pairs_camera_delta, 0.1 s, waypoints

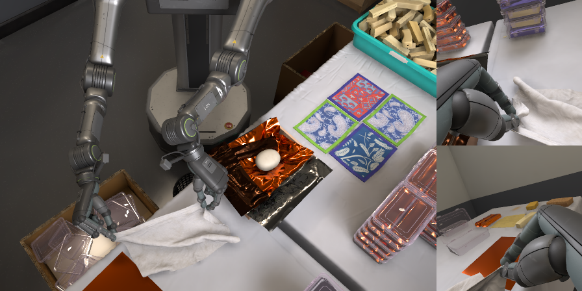R -296 250 1042, 64 76 14, -48 53 -70, 0, tips 15 47 149, 20 60 149, 7 54 74, -12 51 67, -26 50 60. L -38 171 1096, -15 74 65, -91 -36 20, 0, tips 19 -52 147, 19 -69 149, 8 -53 74, -12 -51 66, -26 -50 60. Camera 1842, 2 -55 -84

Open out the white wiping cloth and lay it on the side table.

R: position x=-26 y=-8 z=+32 rotation rx=+1.7 ry=-1.9 rz=-0.3 grip=+1 thumb thumb_x=+5 thumb_y=+18 thumb_z=-6 index index_x=+3 index_y=-15 index_z=-6 middle middle_x=+0 middle_y=+0 middle_z=+0 ring ring_x=-1 ring_y=+0 ring_z=+1 little little_x=+1 little_y=-1 little_z=+1 | L: position x=-15 y=-8 z=+33 rotation rx=+10.6 ry=+9.0 rz=+9.5 thumb thumb_x=+0 thumb_y=-12 thumb_z=-5 index index_x=+1 index_y=+11 index_z=-4 middle middle_x=+0 middle_y=+0 middle_z=+1 ring ring_x=-1 ring_y=+0 ring_z=+1 little little_x=+1 little_y=+1 little_z=+2
